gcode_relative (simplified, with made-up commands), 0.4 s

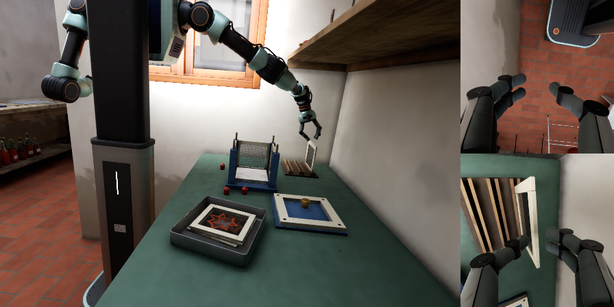R 361 -781 191, 1 -37 -93, 3 -93 37, 23, tips 0 -20 146, 12 20 147, -12 20 146. L 265 257 203, 2 2 -100, -99 -11 -2, 32, tips 0 25 145, 12 -24 147, -12 -24 147. Base. Camera -925 -478 437, 95 9 -28, 12 -99 7

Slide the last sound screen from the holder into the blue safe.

T1 G91 G1 X-1.4 Y0.4 Z-0.9 A0.0 B0.0 C0.0 S22.7
T2 G91 G1 X-0.7 Y0.1 Z0.6 A0.0 B0.0 C0.0 S32.3
